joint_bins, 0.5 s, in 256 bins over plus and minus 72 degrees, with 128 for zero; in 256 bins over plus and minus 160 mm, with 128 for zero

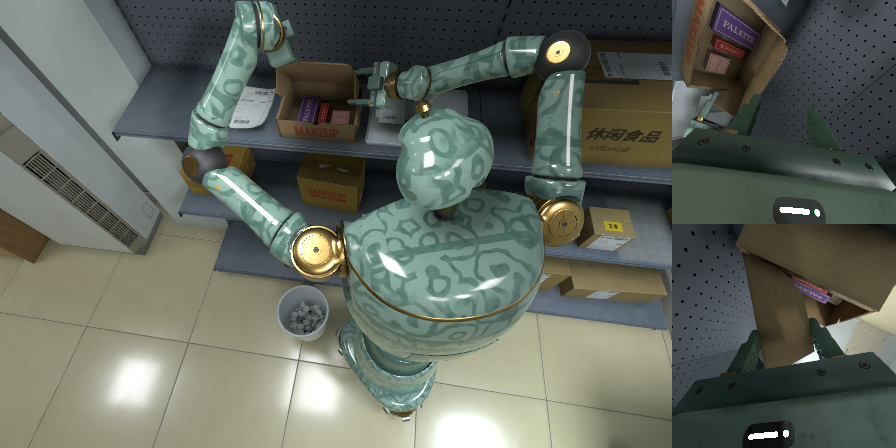R joints 139 11 -133 103 10 -15 -89, 548 78 1243, 58 70 -41, -73 24 -64, 65. L joints 110 46 -53 97 -140 117 105, 531 239 1410, 71 -23 -67, 71 20 68, 62. Torso joints 385. Base. Camera -256 217 1932, 49 -3 -87, -15 -99 -5

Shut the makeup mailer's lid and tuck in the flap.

128 128 128 128 128 128 128 147 133 112 113 114 130 124 97 143 128 128 128 128
